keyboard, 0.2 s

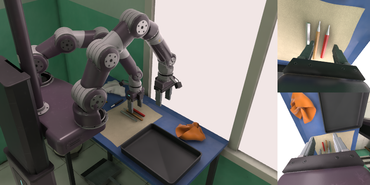R 129 825 1113, -1 100 0, -68 -1 -73, 60. L -5 1005 1283, 1 100 0, 68 0 73, 62. Base. Camera 1041, 1 58 82, 100 -1 0

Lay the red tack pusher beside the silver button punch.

L> a9 r3 s9 z28
